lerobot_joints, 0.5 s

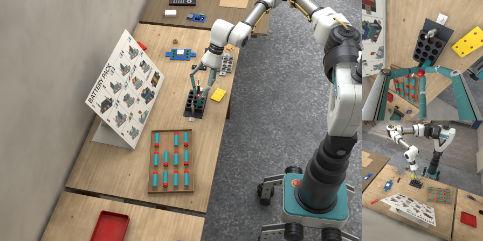R joints 98 64 -97 129 82 -57 -103, 566 -137 891, 27 41 -87, -96 22 -19, 15, tips 0 -15 199, 11 6 199, -12 7 199. Torso joints 278. Base. Camera 380 973 2176, 15 -60 -79, -98 -17 -6
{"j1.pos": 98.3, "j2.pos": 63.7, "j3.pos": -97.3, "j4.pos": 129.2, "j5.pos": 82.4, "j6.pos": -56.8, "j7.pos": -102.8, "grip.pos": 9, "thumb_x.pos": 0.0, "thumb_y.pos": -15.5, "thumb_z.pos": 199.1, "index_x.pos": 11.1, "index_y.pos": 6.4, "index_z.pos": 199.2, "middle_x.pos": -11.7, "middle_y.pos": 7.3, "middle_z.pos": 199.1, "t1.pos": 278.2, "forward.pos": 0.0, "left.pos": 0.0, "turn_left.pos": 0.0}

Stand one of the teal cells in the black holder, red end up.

{"j1.pos": 97.3, "j2.pos": 63.7, "j3.pos": -98.0, "j4.pos": 129.8, "j5.pos": 79.7, "j6.pos": -56.2, "j7.pos": -101.2, "grip.pos": 0, "thumb_x.pos": -1.0, "thumb_y.pos": -7.3, "thumb_z.pos": 196.9, "index_x.pos": 9.8, "index_y.pos": 5.4, "index_z.pos": 198.8, "middle_x.pos": -2.9, "middle_y.pos": -2.8, "middle_z.pos": 195.1, "t1.pos": 278.2, "forward.pos": 0.1, "left.pos": 0.1, "turn_left.pos": 0.0}
